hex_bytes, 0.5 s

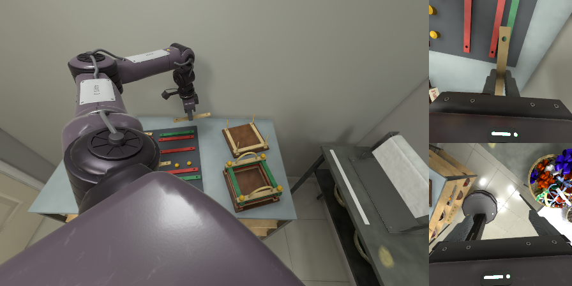R 471 280 -129, 0 100 0, 64 0 -77, 110. L -117 564 601, 0 100 0, -26 0 97, 16. Base. Head 50 52. Camera 695, 0 79 61, 100 0 0

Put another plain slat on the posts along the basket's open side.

8048048028008008000002F681C7BE8167FF7BAFFF800800800800800
